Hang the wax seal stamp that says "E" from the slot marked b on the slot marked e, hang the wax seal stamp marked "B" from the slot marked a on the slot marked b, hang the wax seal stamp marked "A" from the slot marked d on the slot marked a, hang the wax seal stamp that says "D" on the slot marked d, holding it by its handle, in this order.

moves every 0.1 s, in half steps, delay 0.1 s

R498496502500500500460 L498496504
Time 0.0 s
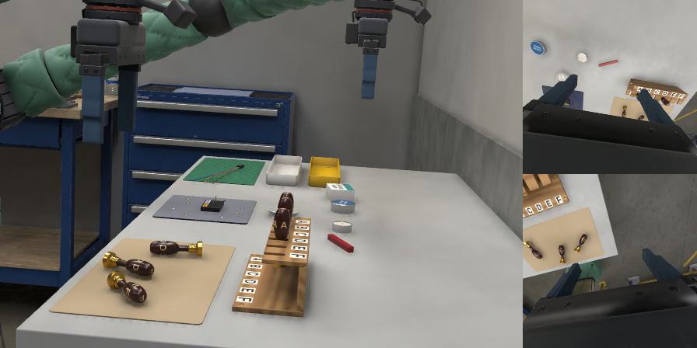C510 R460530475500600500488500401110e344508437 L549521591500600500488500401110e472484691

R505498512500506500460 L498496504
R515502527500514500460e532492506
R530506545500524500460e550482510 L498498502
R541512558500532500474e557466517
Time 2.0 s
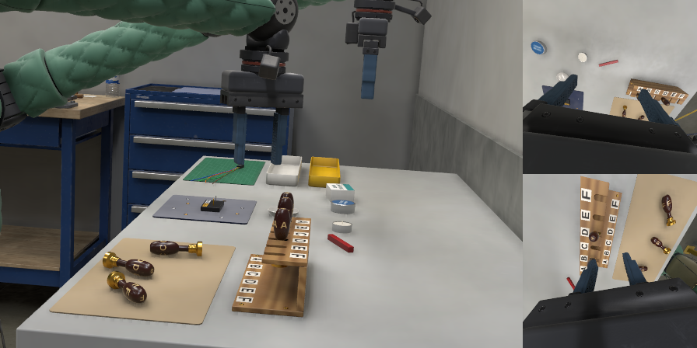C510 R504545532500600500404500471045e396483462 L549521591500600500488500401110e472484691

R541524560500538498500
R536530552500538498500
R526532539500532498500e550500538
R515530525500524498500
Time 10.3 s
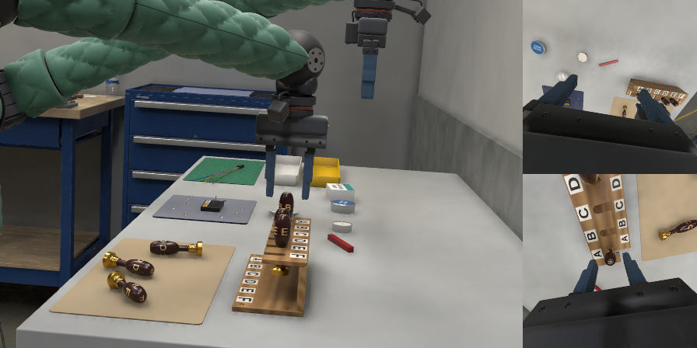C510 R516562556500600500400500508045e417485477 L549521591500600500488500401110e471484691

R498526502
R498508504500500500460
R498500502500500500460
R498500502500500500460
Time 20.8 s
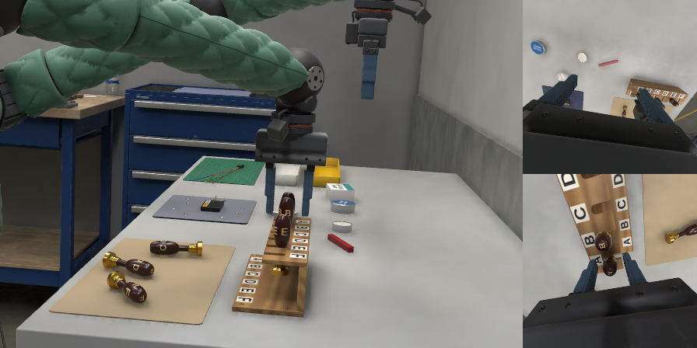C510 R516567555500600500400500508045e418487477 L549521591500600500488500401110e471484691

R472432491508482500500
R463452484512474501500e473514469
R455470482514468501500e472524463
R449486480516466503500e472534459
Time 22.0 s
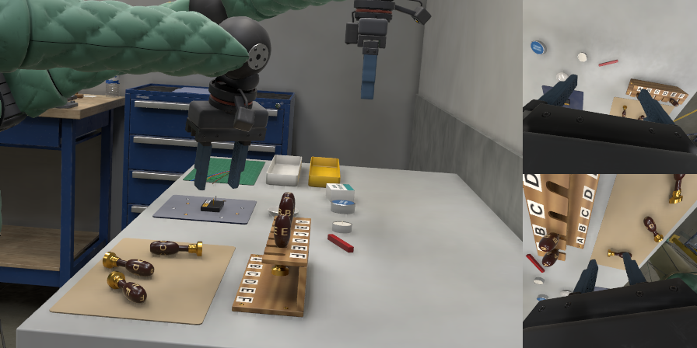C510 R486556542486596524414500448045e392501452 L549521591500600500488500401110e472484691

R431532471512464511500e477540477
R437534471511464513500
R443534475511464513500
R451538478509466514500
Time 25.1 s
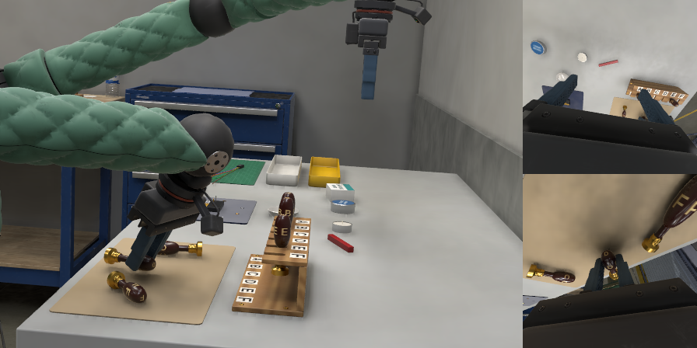C510 R461584531459588523451500413022e383519443 L549521591500600500488500401110e472484691

R522470495484490467500e502478506
R524472495484490467500e500482504
R528474495484490465500e502488504
R530476495484488465500e500488502
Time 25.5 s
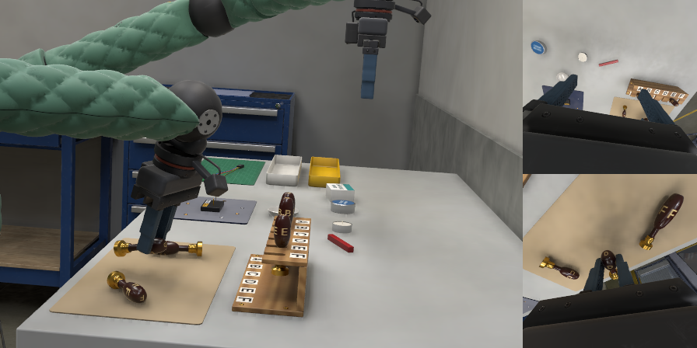C510 R465578530478597511457500410022e381515443 L549521591500600500488500401110e472484691

R534476496486488465500
R534478498486490465500
R536478498488490465500
R538478498488490463500
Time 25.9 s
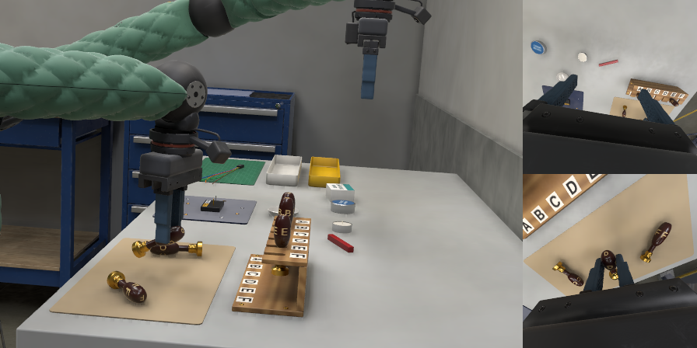C510 R472574529501600499464500407022e379513443 L549521591500600500488500401110e472484691

R538480496488490463500
R538482496488490463500e496502498
R538484498490488463500e496506498
R538484500490490463500e496508496
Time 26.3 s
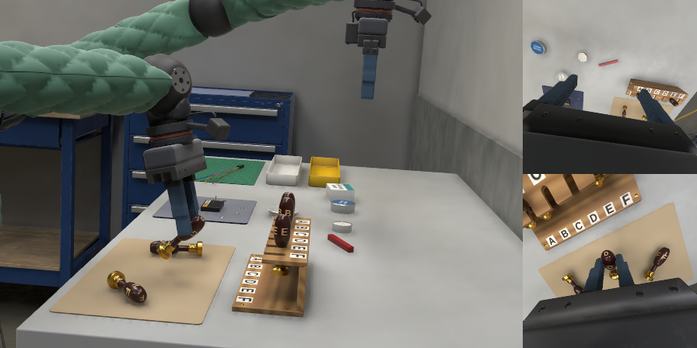C510 R481571528527596491471500404022e377513443 L549521591500600500488500401110e472484691

R538484500492490464500e496512496
R538484498492490464500e494518494
R538486498492488462500e492520494
R536486500492488462500
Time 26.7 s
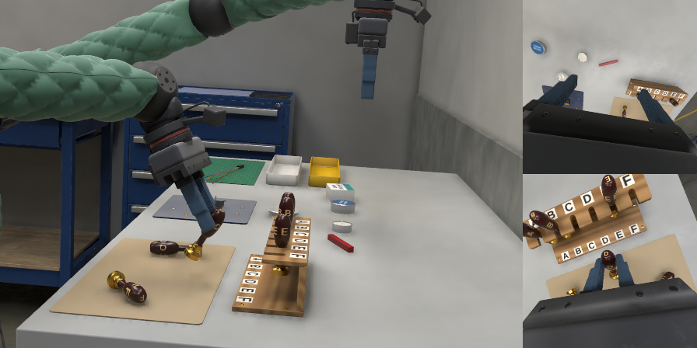C510 R489568527551585488478500402022e375515441 L549521591500600500488500401110e472484691

R536486502494490462500
R534488502496490462500
R530490501496490464500
R528490499496490466500
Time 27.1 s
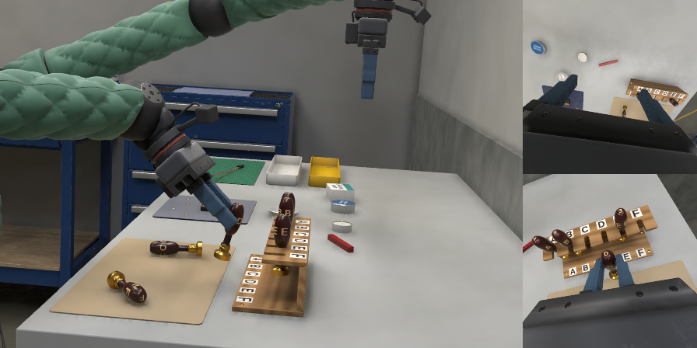C510 R497566527573568490486500401022e372519440 L549521591500600500488500401110e472484691

R524492501497492472500
R520494501497494478500
R514496503
R510496502
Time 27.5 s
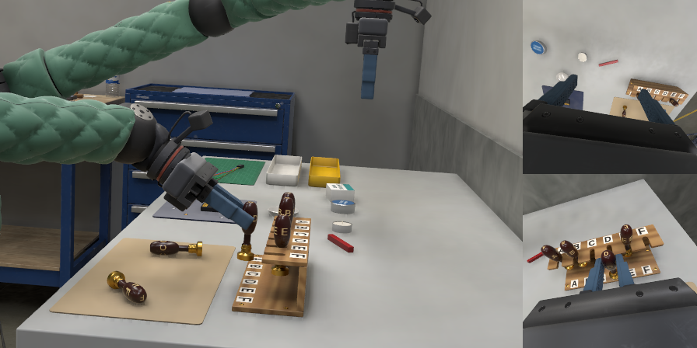C510 R503565526585552493492500400022e371524438 L549521591500600500488500401110e472484691

R512496503
R514498501e520496507
R510498500e516496505
Re510498502
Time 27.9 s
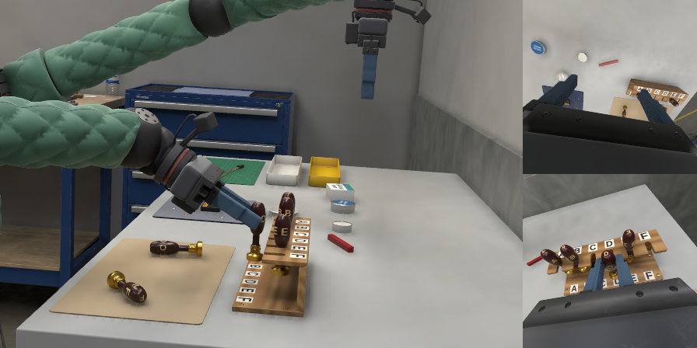C510 R505565526586550493492499400022e372524439 L549521591500600500488500401110e472484691

hold
hold
R508494500
R518494501
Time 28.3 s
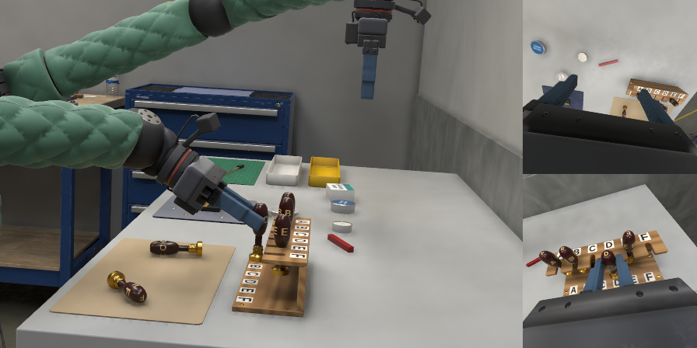C510 R506565526586550493492500400022e373523439 L549521591500600500488500401110e472484691

R524496501
R522496501
R522496499
R522496499500500498500
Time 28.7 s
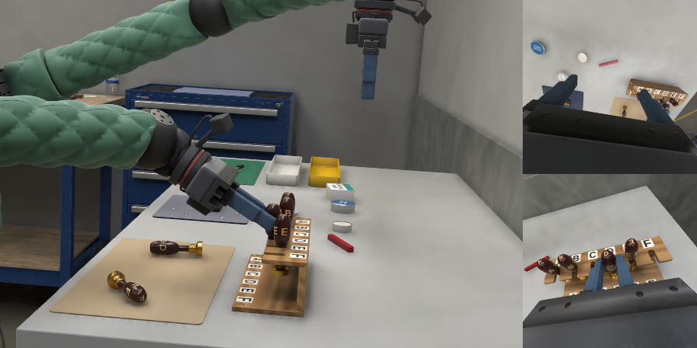C510 R511565526586550493492499400022e376523440 L549521591500600500488500401110e472484691

R518500501
R512502503
R506502502
R500500502500500500510
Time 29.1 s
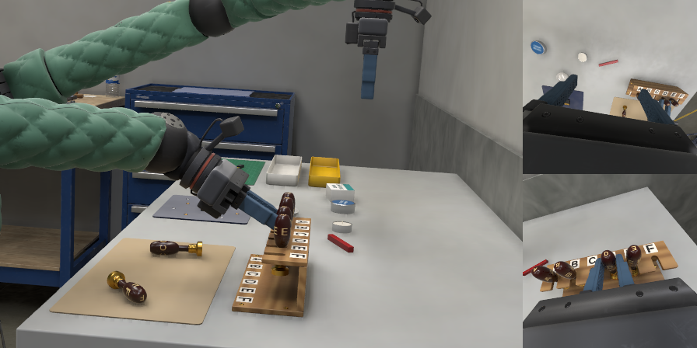C510 R515566525586550493492500400022e378523441 L549521591500600500488500401110e472484691

R498498502500500500507
Re510496504
hold
R498496502
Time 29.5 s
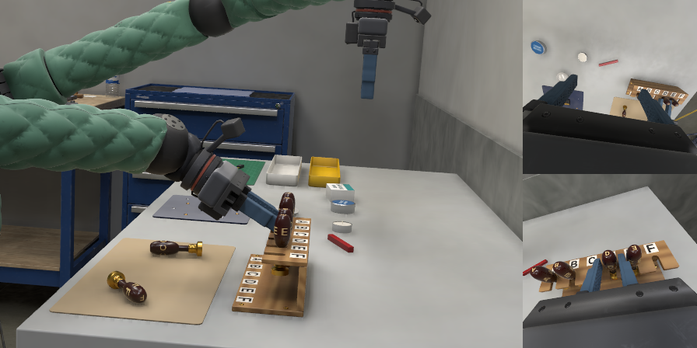C510 R515566525586550493492500400029e379523441 L549521591500600500488500401110e472484691

hold
hold
R480480503
R460460506500500500540
R444442507
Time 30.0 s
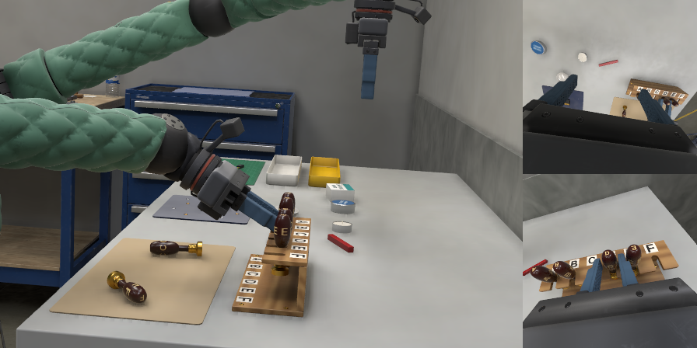C510 R514565525586550493492500400029e378522441 L549521591500600500488500401110e472484691

R438434507
R434422507e456484490
R436418507
R448428508
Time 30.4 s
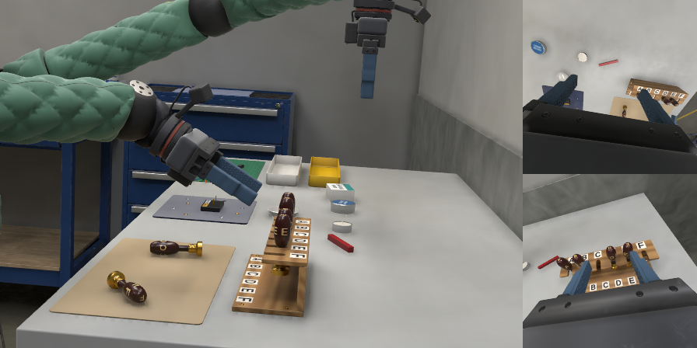C510 R502553526586550493492500400069e368521438 L549521591500600500488500401110e472484691

R462450506
R482474503
R494488502
hold
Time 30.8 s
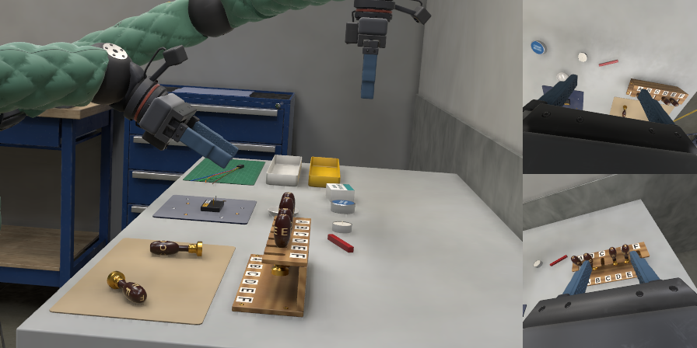C510 R493542527586550493492500400069e362519437 L549521591500600500488500401110e472484691

hold
hold
hold
hold
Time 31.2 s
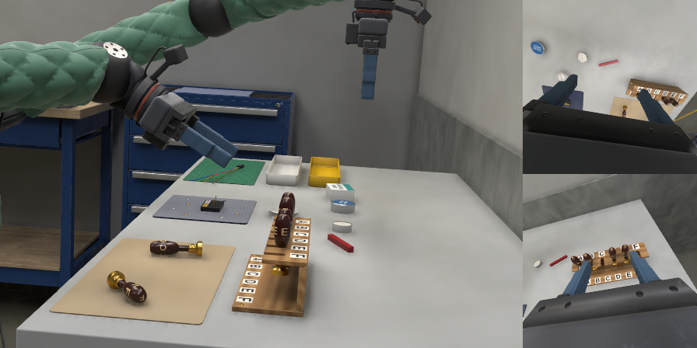C510 R494542527586550493492500400069e362519437 L549521591500600500488500401110e472484691

hold
hold
hold
hold
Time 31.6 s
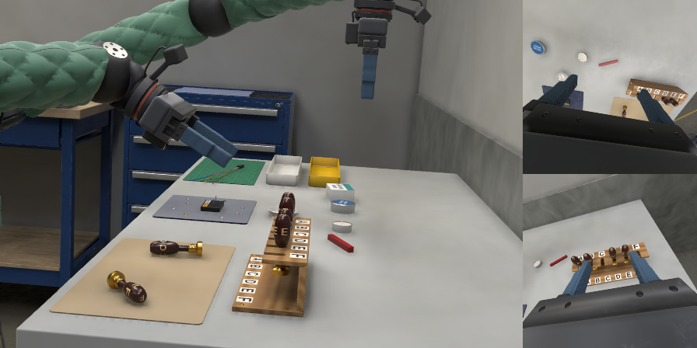C510 R494542527586550493492500400069e362519437 L549521591500600500488500401110e472484691

done
